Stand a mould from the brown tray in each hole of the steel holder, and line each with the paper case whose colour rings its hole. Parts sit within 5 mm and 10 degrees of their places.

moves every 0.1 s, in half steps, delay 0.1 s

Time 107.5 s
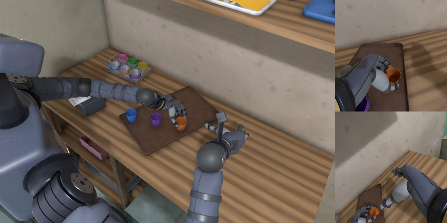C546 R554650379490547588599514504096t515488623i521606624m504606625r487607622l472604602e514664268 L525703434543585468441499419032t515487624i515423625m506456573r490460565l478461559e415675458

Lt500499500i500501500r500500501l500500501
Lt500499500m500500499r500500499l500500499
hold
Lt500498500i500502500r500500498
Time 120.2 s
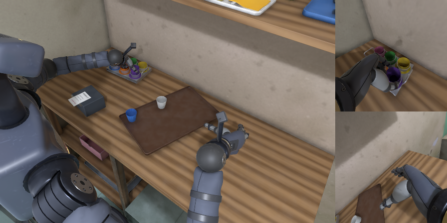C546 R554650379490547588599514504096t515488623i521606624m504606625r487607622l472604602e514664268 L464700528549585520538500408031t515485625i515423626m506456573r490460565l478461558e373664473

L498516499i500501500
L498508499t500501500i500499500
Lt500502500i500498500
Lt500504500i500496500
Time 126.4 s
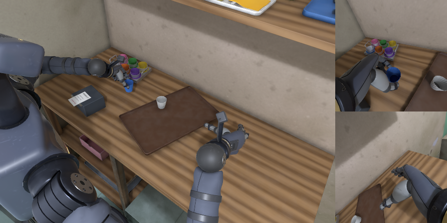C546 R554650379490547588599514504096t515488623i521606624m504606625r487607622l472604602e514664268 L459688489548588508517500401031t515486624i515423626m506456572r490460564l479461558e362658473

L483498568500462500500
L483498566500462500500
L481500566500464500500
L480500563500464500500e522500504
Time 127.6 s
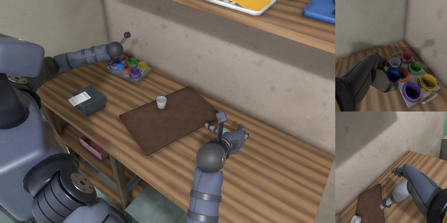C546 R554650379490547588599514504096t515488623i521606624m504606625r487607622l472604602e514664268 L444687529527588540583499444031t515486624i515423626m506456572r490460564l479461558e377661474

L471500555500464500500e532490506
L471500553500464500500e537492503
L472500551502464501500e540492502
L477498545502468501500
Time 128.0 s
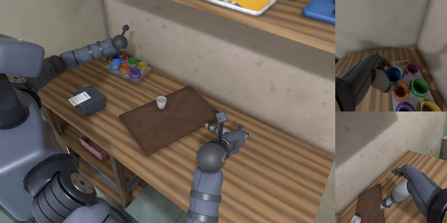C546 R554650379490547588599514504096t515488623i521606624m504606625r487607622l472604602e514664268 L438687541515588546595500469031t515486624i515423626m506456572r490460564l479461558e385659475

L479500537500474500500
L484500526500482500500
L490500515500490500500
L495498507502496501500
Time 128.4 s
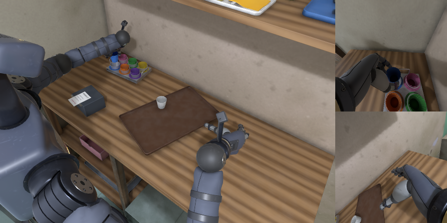C546 R554650379490547588599514504096t515488623i521606624m504606625r487607622l472604602e514664268 L434688548508588547599500484031t515486624i515423626m506456572r490460564l479461558e391658475

L499498502502498501500
hold
hold
L500524500
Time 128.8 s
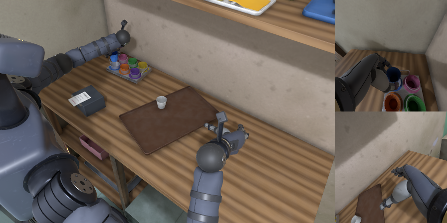C546 R554650379490547588599514504096t515488623i521606624m504606625r487607622l472604602e514664268 L434687548508587548599500484031t515486624i515423626m506456572r490460564l479461558e391658475

L498548499
L499556497
L500550500
L500538500
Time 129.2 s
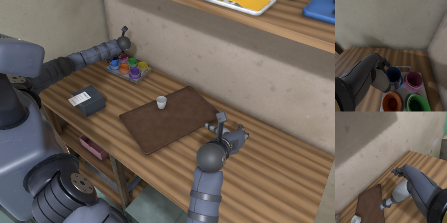C546 R554650379490547588599514504096t515488623i521606624m504606625r487607622l472604602e514664268 L434698548507587548599500484031t515486624i515423626m506456572r490460564l479461558e391662473

L500526500
L501516498t500499500i500501500
Lt500501500i500499500
L498502499t500503500i500498500
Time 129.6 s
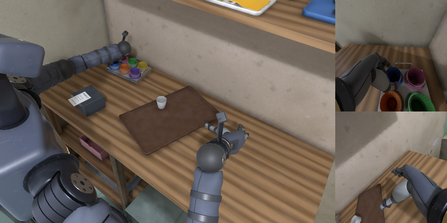C546 R554650379490547588599514504096t515488623i521606624m504606625r487607622l472604602e514664268 L434702548508587548599500484032t515486624i515423626m506456572r490460564l479461558e392664473

Lt500504500i500496500
L500500500t500505500i500494500
Lt500503500i500494500m500500501r500500501l500500501
Lt500501500m500500502
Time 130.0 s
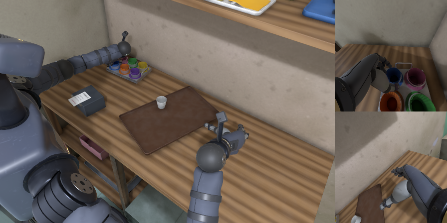C546 R554650379490547588599514504096t515488623i521606624m504606625r487607622l472604602e514664268 L434702548508587548599500484039t515491624i515417626m506456572r490460564l479461558e392664473

L500496500i500499500r500500501
L498478499r500500501
L495456502t500505500i500495500
L485438511500502500500t500514500i500487500e484468513
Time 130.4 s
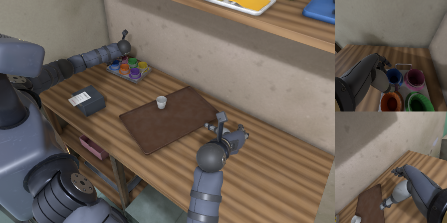C546 R554650379490547588599514504096t515488623i521606624m504606625r487607622l472604602e514664268 L433698548508587548599500484041t515492624i515414626m506456574r490460566l479461559e391662474

L469426525t500520499i500482499
L452426537500504500500t500516498i500485497
L442434546498504499500
L435442552500504500500
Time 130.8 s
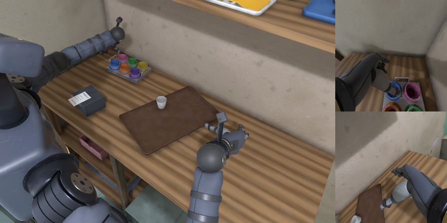C546 R554650379490547588599514504096t515488623i521606624m504606625r487607622l472604602e514664268 L424682555509588547598500482070t515511623i515396624m506456574r490460566l479461559e385654477

L433450554500506500500
L439458547
L452468537500504500500
L466478528
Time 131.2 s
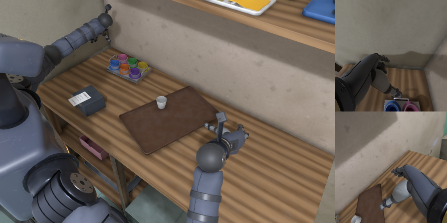C546 R554650379490547588599514504096t515488623i521606624m504606625r487607622l472604602e514664268 L411673566511588546598500478071t515512623i515395623m506456574r490460566l479461559e380648478

L478486517
L491492507
L497498501
hold
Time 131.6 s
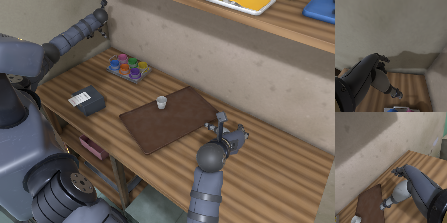C546 R554650379490547588599514504096t515488623i521606624m504606625r487607622l472604602e514664268 L408671568511588546597500478071t515512623i515395623m506456574r490460566l479461559e379647478

hold
hold
hold
hold
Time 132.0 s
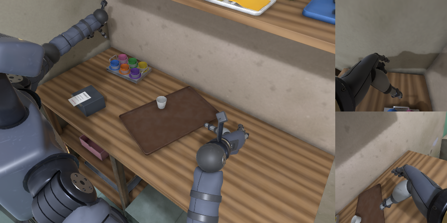C546 R554650379490547588599514504096t515488623i521606624m504606625r487607622l472604602e514664268 L408671568511588547598500478071t515512623i515395623m506456574r490460566l479461559e379647478

hold
hold
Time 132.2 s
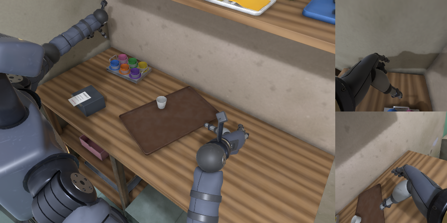C546 R554650379490547588599514504096t515488623i521606624m504606625r487607622l472604602e514664268 L408671568511588547598500478071t515512623i515395623m506456574r490460566l479461559e379647478

hold
hold
hold
hold
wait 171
done
